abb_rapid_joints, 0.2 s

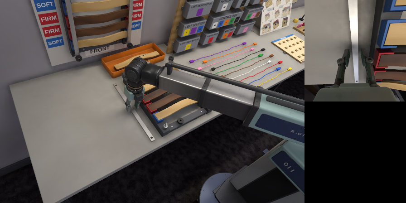R joints 59 81 131 131 0 -81 31, 418 -610 789, 0 0 -100, -100 -1 0, 32. Torso joints 638. Base. Camera 726 -148 1517, -43 -47 -77, -84 53 14
MoveAbsJ [58.9,81.1,130.8,130.8,0.0,-81.1,30.7], vmax, fine, tool0;
g_MoveTo 32.0;
Set_torso [638.2];
Set_base [0.0,0.0,0.0];

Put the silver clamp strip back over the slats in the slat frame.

MoveAbsJ [58.9,80.2,131.6,131.6,0.0,-80.1,30.7], vmax, fine, tool0;
Set_base [-0.1,0.0,0.0];
